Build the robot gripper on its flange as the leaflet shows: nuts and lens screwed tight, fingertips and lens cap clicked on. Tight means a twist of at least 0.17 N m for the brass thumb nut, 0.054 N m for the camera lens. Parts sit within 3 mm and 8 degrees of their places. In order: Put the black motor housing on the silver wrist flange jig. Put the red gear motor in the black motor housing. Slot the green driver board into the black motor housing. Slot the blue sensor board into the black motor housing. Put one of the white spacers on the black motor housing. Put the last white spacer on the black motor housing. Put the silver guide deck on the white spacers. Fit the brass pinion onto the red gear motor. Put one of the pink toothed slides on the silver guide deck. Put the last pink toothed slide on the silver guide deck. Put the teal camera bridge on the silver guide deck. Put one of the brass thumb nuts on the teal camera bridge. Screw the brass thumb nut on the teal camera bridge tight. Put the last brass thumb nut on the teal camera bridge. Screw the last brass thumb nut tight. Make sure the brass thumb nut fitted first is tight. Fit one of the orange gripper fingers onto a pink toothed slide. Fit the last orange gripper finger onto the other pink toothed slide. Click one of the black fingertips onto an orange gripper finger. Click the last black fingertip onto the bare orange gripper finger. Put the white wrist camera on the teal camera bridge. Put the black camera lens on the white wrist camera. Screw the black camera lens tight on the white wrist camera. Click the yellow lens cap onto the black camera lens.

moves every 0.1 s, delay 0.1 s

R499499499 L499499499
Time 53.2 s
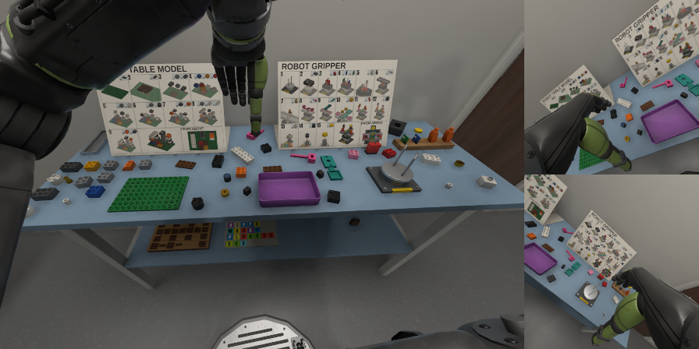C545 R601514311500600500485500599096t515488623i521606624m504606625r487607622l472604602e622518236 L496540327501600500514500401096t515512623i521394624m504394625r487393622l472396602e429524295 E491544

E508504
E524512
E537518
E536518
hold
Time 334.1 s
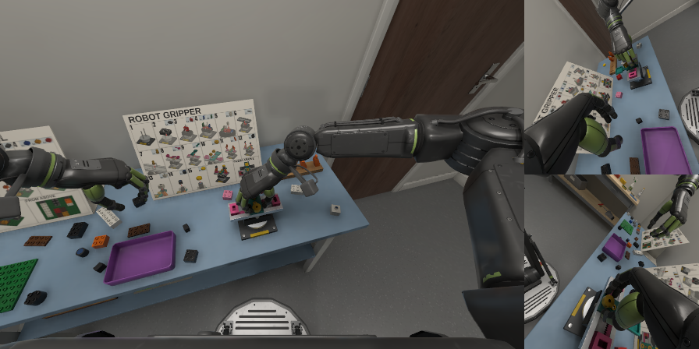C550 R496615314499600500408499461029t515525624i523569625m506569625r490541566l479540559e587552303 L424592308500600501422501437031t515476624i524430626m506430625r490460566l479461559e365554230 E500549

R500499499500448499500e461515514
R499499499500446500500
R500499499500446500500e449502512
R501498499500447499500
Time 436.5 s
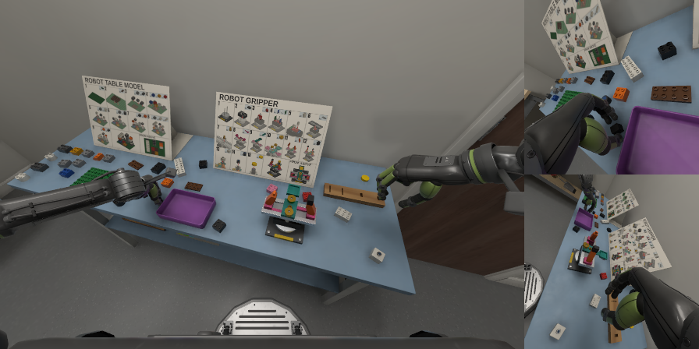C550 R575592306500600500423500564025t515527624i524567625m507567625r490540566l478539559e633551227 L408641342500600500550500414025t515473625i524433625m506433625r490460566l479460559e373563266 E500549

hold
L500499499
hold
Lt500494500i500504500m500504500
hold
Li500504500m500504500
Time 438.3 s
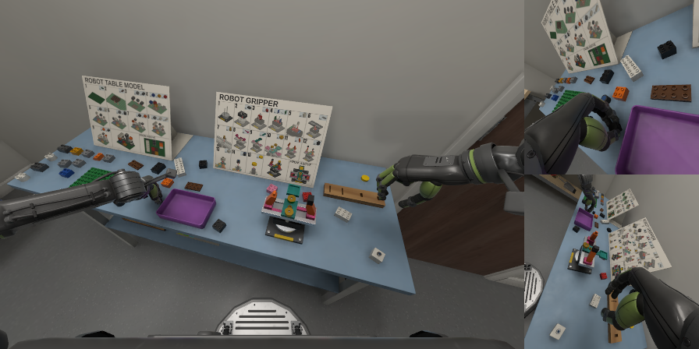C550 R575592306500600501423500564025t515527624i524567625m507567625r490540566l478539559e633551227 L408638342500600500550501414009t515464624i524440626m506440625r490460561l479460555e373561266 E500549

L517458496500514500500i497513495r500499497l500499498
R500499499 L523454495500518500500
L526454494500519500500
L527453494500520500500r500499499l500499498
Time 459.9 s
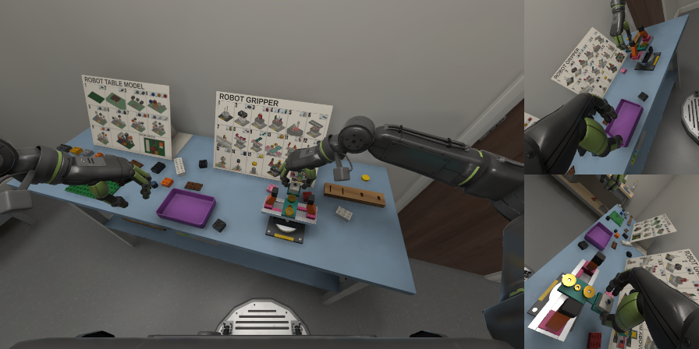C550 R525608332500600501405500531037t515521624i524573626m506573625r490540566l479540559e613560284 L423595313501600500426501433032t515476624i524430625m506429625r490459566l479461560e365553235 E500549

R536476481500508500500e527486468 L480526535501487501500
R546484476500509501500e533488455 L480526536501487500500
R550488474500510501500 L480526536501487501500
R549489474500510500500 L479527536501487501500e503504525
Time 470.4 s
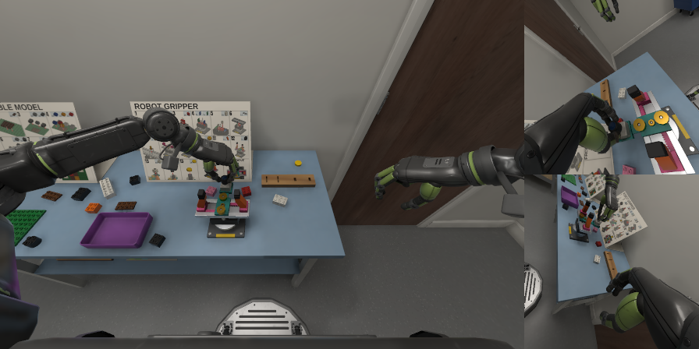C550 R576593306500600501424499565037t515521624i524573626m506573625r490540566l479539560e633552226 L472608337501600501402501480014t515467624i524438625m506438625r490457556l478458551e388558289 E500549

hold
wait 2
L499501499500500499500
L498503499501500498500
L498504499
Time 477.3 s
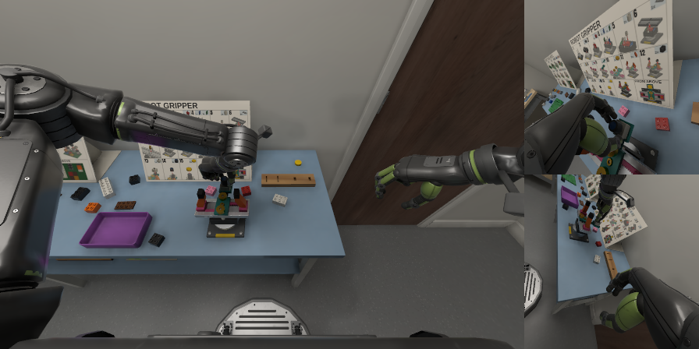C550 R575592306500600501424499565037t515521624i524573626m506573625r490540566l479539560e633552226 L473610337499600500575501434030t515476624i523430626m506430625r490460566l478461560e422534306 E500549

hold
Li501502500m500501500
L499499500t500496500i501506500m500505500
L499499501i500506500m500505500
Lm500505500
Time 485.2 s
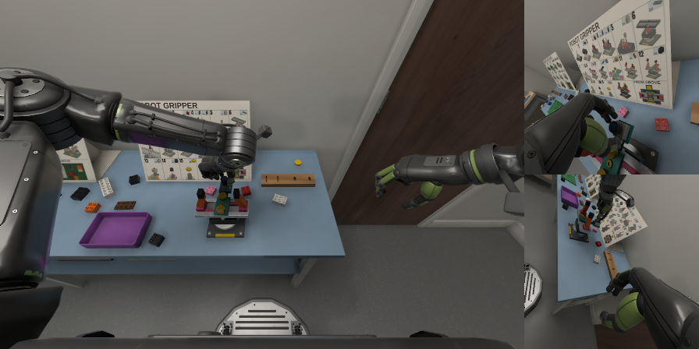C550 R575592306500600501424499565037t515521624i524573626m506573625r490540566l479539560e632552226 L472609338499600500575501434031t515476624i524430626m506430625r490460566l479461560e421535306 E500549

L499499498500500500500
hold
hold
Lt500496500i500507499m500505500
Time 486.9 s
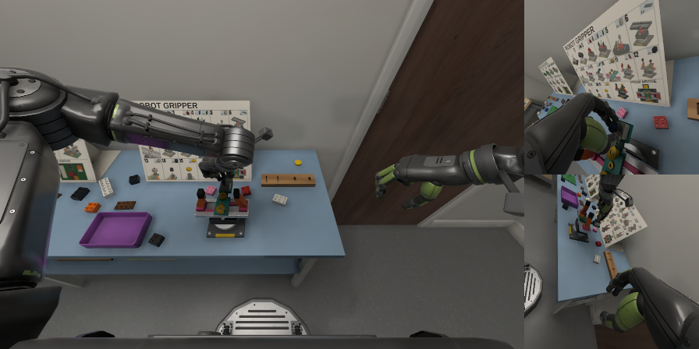C550 R575592306500600501424499565037t515521624i524573626m506573625r490540566l479539560e632552226 L472609338499600500556501417016t515469624i524438625m506439625r491460559l479460554e413534303 E500549

L499500498500553499500t500497499i499502499l500499498e457499476
L499500498500553499500t500498499m501500500r499498500l500499499
L499501498500552500500l500500501e464501474
L499501498500545500500t501497499m500501499r500499502e478495480
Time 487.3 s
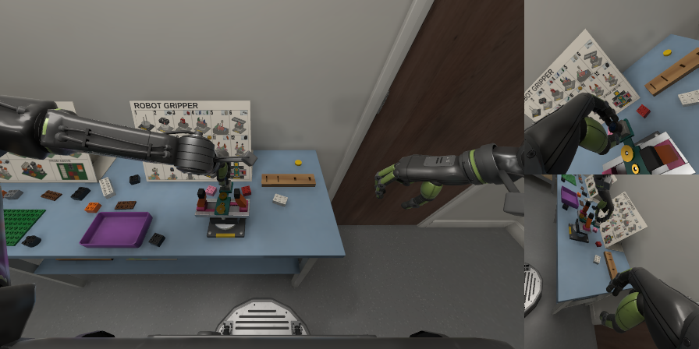C550 R576592306500600501424499565037t515521624i524573626m506573625r490540566l479539560e633552227 L473610338499600501480500402017t515470624i524437625m506438625r490459558l478459552e396534293 E500549

L499500498499538499500t501492499i499505499m499503499r500500501
L499500498499534499500t502487497i499508498m499506498r500500499l501500500e495489491
L499501499499530499500t502482494i499510497m500508497r500499498l500500499
L499500500500527499500t502485495i499509497m500507497l500500498e496504498
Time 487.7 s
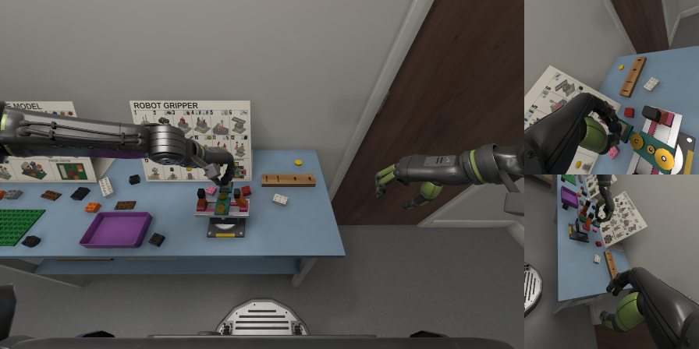C550 R576592306500600501424499565037t515521624i524573626m506573625r490540566l479539560e633552227 L472609338499600501430500428016t515469624i524438625m506438624r490458559l478459553e393529288 E500549

L499500499500526499500t501488496m500506498r500499498e491523500
L499500499500526500500t501491498i499506498m500505499l500499499e489534501
L498500499500529500500t501492498m500504499
L498500499500533500500t501493498i499505499m500503499
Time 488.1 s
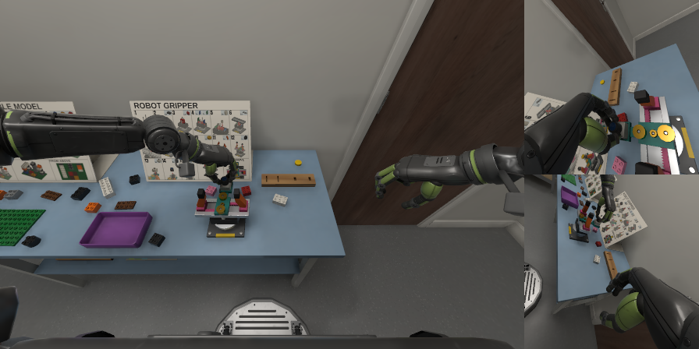C550 R576592306500600501424499565037t515521624i524573626m506573625r490540566l479539560e633552227 L472610338500600501408500460016t515469624i524438625m506439625r490457556l478458551e390541289 E500549

L499500499500536499500t500495499i499504499m500502499
L500500499500542500500t500496499i499503499l501501500e518518518
L499500499500550500500t500497499m500501500r500501501l501501501
L499500500500553500500r500501502l501501502
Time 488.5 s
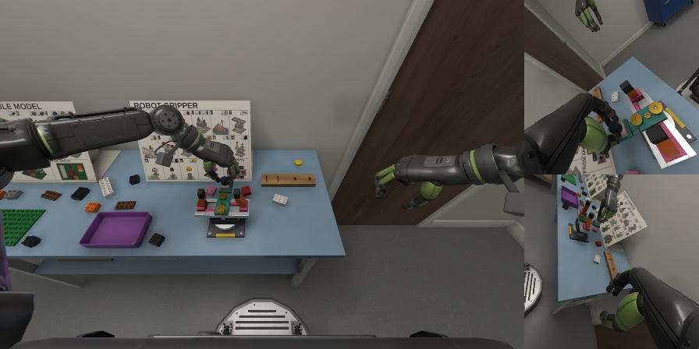C550 R576591306500600501424499565037t515521624i524573626m506573625r490540566l479539560e633552227 L472609338500600501402500517017t515470624i524438625m506439625r490457556l478458551e397549296 E500549

L500500500500554500500t500496499r500501503e542509528
L500500500500553500500t500493499i500505499m500503499r500500501
L499500500500553501500t501490498i499506499m500504499r500499499l500500499e549500523
L499500499500554501500r500499498
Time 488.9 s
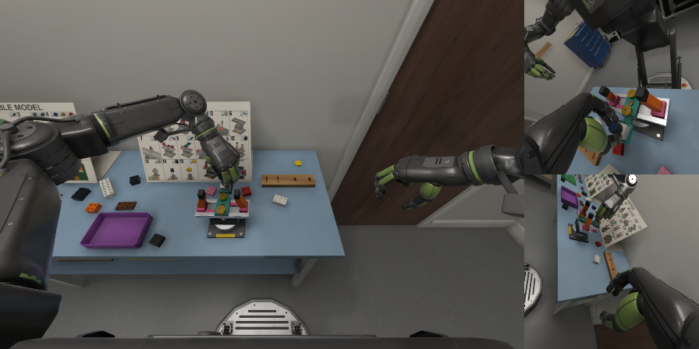C550 R576593306500600501424499565037t515521624i524573626m506573625r490540566l479539560e633552226 L473611338502600500443501582016t515470624i524438625m506439625r490458559l479459553e415553306 E500549

L499499500500553501500t500493498i499505499m500503499r500499498l500499498e545497514
L499499500500547501500t500496499i500504499m500501499
L499499500501540501500t499497499i500503499r500500501l501500501e528491506
L499499500501524501500t499498500i499502499m501500500r500501502
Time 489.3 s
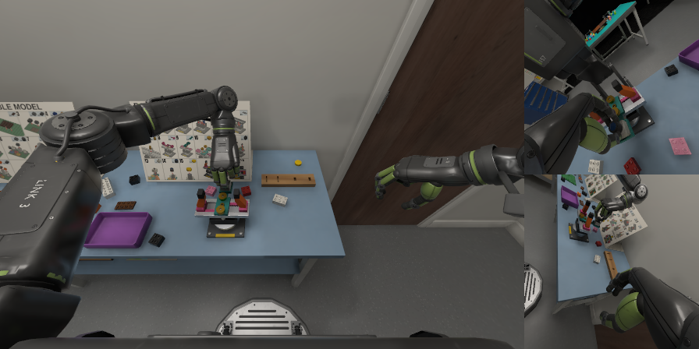C550 R575592306500600501424499565037t515521624i524573626m506573625r490540566l479539560e632552226 L472610338502600498514502599017t516470624i524438626m506439625r490457557l478458551e430550310 E500549

L499499500501509502500t499499500r500501503l501501503
L499499500501502501500r500501503l500501503
Li500502500r500501503l500501503
Lt500499500i500501500
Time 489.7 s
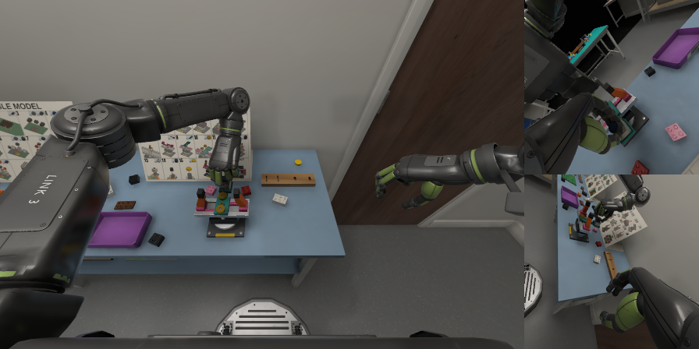C550 R575592306500600501424499565037t515521624i524573626m506573625r490540566l479539560e633552226 L473609338501600499528501596018t515471624i524438625m507438625r490458560l479460555e431549311 E500549

Lr500500499l500500499
L499500499t500501500i500499500m500499500
Lt500503500i500497500m500497500
Lt500505500i500495500m500495500
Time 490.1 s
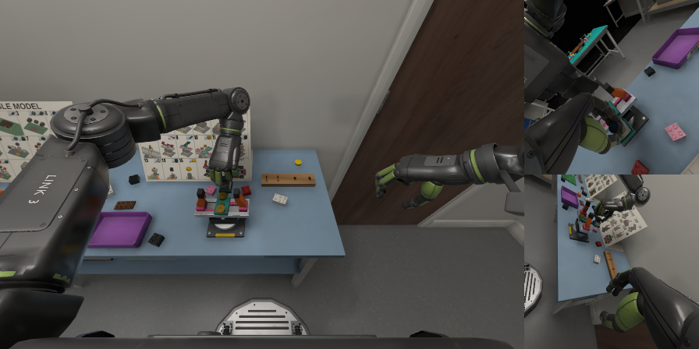C550 R575592306500600501424499565037t515521624i524573626m506573625r490540566l479539560e633552226 L473609338500600499528501596019t515471625i524437626m507437625r490459560l478460554e431549311 E500549

Li499494500m500492500r500500502l501500502
Lm500495500r500501504l501501503
Li500498500r500501505l500501504
L499499499500498500500r500501503
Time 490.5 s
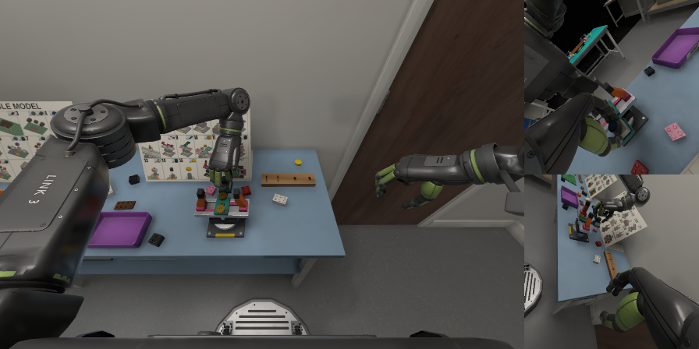C550 R575592306500600501424499565037t515521624i524573626m506573625r490540566l479539560e633552226 L473610338500600499528501596030t515476624i523430626m507430625r490459563l479461557e431549310 E500549

L498499499500480500500r500500502l500500502
L498499499501459500500e477503496
L497499499501449500500
L498499498500447500500r500500501e460500487
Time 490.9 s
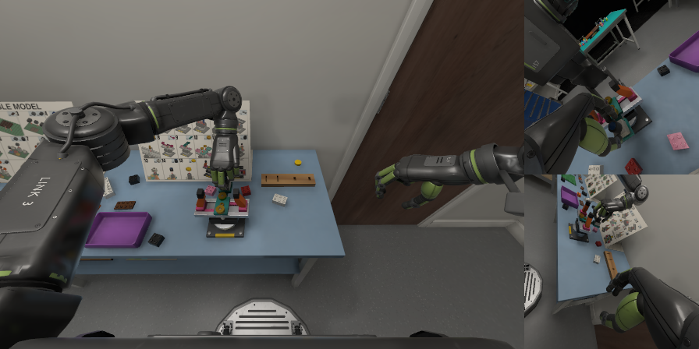C550 R575592306500600501424499565037t515521624i524573626m506573625r490540566l479539560e632552226 L472610338500600500488500599031t515476625i524431626m507430625r490460565l479461559e422551309 E500549

L499500497500447499500
L499498498500446499500e454497479
L499498498500446499500
L499499498501447500500e459489473
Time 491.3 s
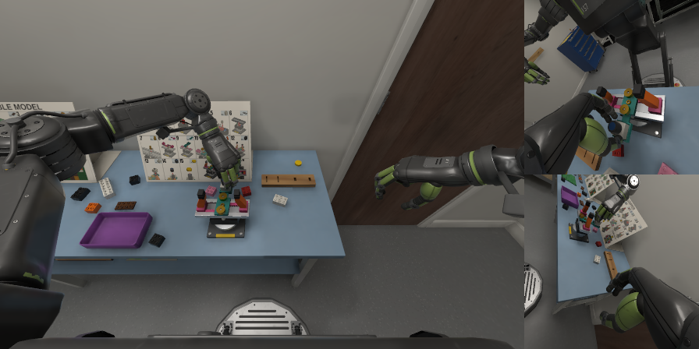C550 R576592305500600501424499565037t515521624i524573626m506573625r490540566l479539560e633552226 L472610338500600500421500561031t515476625i524431626m507430625r490460566l479461559e403550300 E500549

L499499498501448500500
L500498498500450499500
L500498498501458499500e483479482
L500499498501466500500
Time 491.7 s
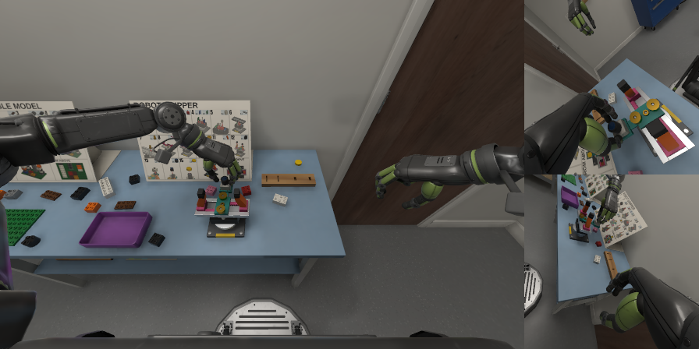C550 R576592306500600501424499565037t515521624i524573626m506573625r490540566l479539560e633552226 L472610338500600500401500490031t515476625i524431626m507430625r490460566l479461559e391542291 E500549

L500499499500471500500e501469493
L500499499500472500500
L500499498500473500500e510470498
L500499497500475500500e504487499
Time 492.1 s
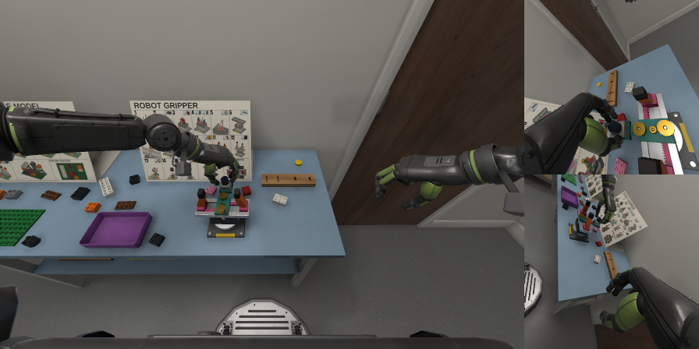C550 R576592306500600501424499565037t515521624i524573626m506573625r490540566l479539560e633552226 L472610338499600501414500449031t515476625i524431626m507430625r490460566l479461559e393529289 E500549

L499499498500476500500e498505500
L499499500501475500500e494515501
L499499500501471500500
L499498500501464500500
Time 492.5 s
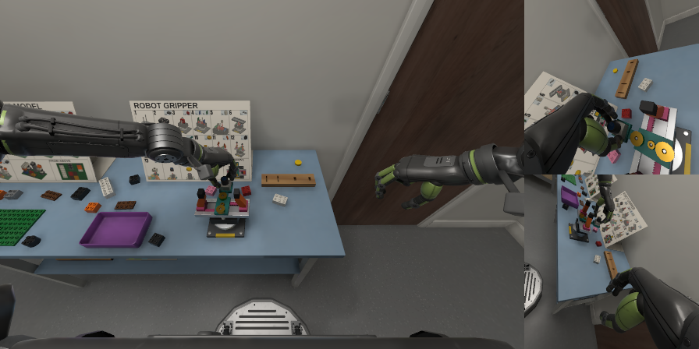C550 R576592306500600501424499565037t515521624i524573626m506573625r490540566l479539560e633552227 L472610337499600500434500424031t515476625i524431626m507430625r490460566l479461559e392531289 E500549

L500498500501458500500
L501499500500453500500
L500499500500449500500e538500527
L500499499500447501500
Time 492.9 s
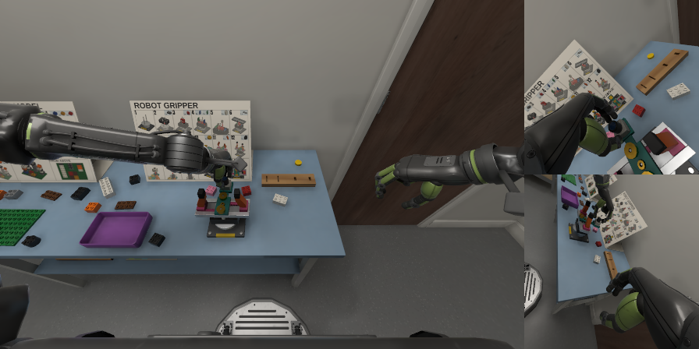C550 R576592306500600501424499565037t515521624i524573626m506573625r490540566l479539560e633552227 L473610338500600500499500400031t515476625i524431626m507430625r490460566l479461559e403535298 E500549

L500499499500447501500e547501525
L500499499500453501500
L499499498500461501500
L498500498500477501500
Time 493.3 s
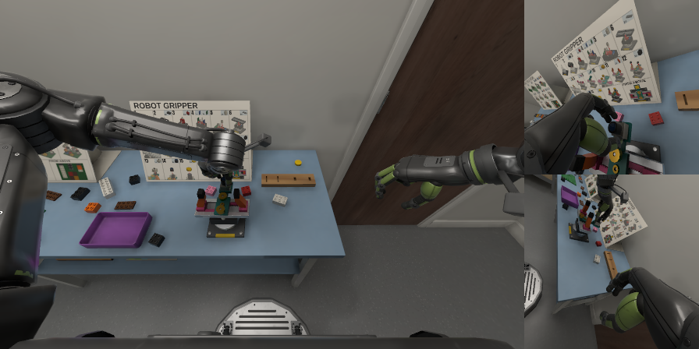C550 R575592306500600501424499565037t515521624i524573626m506573625r490540566l479539560e632552226 L473609338500600501566501425031t515476625i524431626m507430625r490460566l479461559e419537306 E500549

hold
L499499499
hold
Lt500495500i500506500m499505500
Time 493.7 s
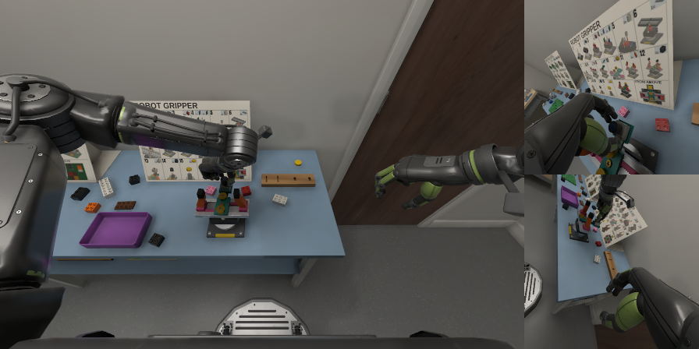C550 R575592306500600501424499565037t515521624i524573626m506573625r490540566l479539560e633552226 L473610338499600500575501434031t515476625i524431626m507430625r490460566l479461559e421537307 E500549

L499499499
Lt500495500m500505500
Lt500495499i499504499m500502499
Lt501484495i499509497m500507497r500500498l500500498
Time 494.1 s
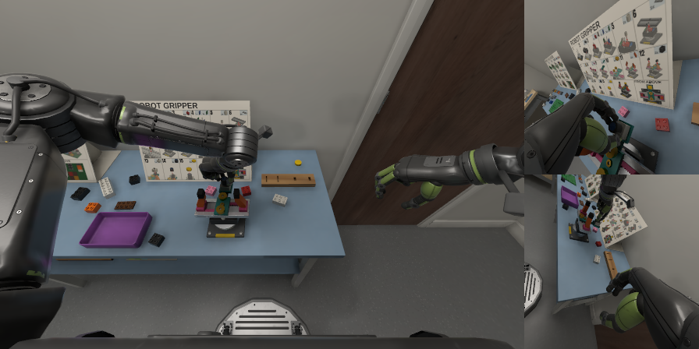C550 R575592306500600501424499565037t515521624i524573626m506573625r490540566l479539560e633552226 L473610338499600500575501434020t515471625i524436626m506435625r490460566l479461559e421537307 E500549

Lt500497499i500504499m500502499r500500499l501500500
L499499499500504500500t501494498i499505498m500504499r500500498l500500499
L499499499500522499500t501489497i499507498m500506498r500500497l500500497e485494493
L498500499499542499500l501500497
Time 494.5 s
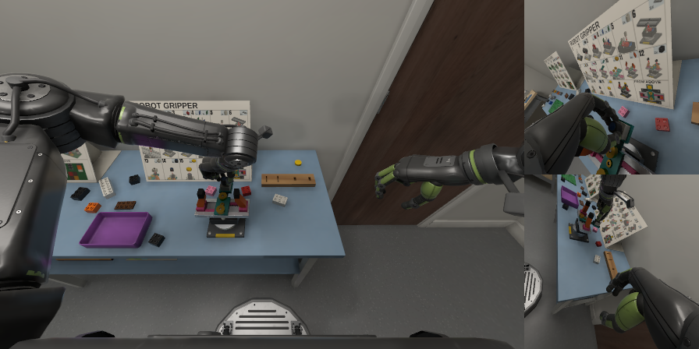C550 R575592306500600501424499565037t515521624i524573626m506573625r490540566l479539560e633552226 L473610338499600500571501429017t515469624i524438625m506437624r490460564l479461558e418536305 E500549

L498500498499551500500m500504499r500500497e458494480
L498500498500553500500t501487496r500500497l501499498
L499500498500553499500m499505498l500500498e456501473
L499500499500553499500i498507498r499500497l500500498
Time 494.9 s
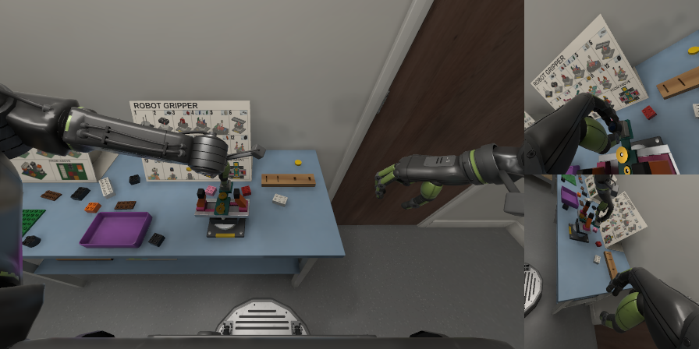C550 R575592306500600501424499565037t515521624i524573626m506573625r490540566l479539560e633552227 L472610338499600500503500400016t516468624i524438625m506437625r491460561l479460555e400535296 E500549

L499500499500547499500t500489497m500505498r499500497l500500498e472498477
L498500498499539499500t500490497i499506498m500504499e486490484
L498500498499535499500r500499498l500499499
L499500499500531499500l500499499
